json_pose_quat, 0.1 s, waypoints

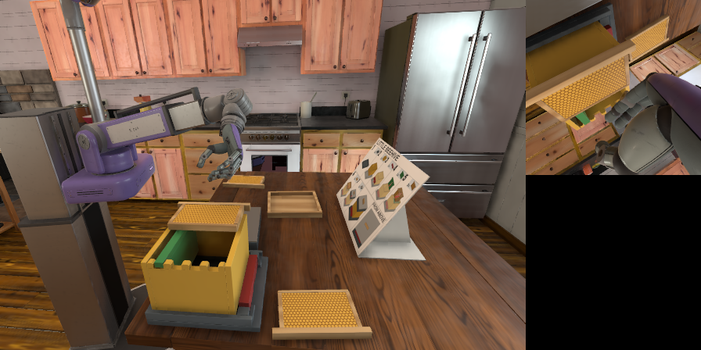R 466 -413 268, -75 -59 -29, 61 -45 -66, 27, tips 16 27 121, 21 68 123, 4 69 123, -12 71 120, -28 73 108. Base. Camera 549 -1034 494, 8 93 -37, 99 -10 -3
{"arm": {"position": [0.466, -0.413, 0.268], "rotation": [0.025, -0.607, -0.524, 0.597], "gripper": 0.027, "thumb": [0.016, 0.027, 0.121], "index": [0.021, 0.068, 0.123], "middle": [0.004, 0.069, 0.123], "ring": [-0.012, 0.071, 0.120], "little": [-0.028, 0.073, 0.108]}, "base": [0.000, 0.000, 0.000]}

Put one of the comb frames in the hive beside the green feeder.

{"arm": {"position": [0.466, -0.405, 0.260], "rotation": [0.021, -0.502, -0.587, 0.635], "gripper": 0.031, "thumb": [0.015, 0.025, 0.123], "index": [0.020, 0.071, 0.123], "middle": [0.004, 0.071, 0.123]}, "base": [0.000, 0.001, 0.000]}
